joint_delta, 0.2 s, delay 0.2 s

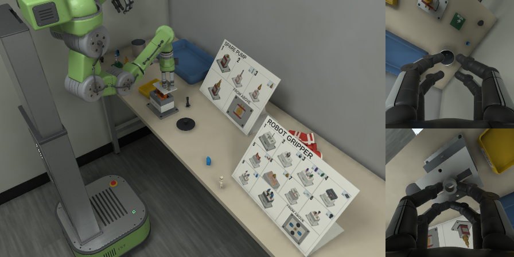R joints -19 -19 72 57 124 142 85, 463 -71 154, 0 -1 -100, 53 85 -1, 18, tips 19 -17 146, 18 18 146, -18 6 141, -18 -5 142. L joints 30 22 72 24 105 165 14, 527 455 320, 0 0 -100, -50 87 0, 19, tips 18 18 147, 18 -18 147, -18 -18 147, -18 18 147. Torso joints 802. Base. Camera -256 -1252 1124, 43 60 -68, 81 -59 -1

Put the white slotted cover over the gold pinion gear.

R477471491540503495539485t500518492i500474488m500487494r500513494 L499501498500500500501499i500500500m500501500r500500500 B500500500
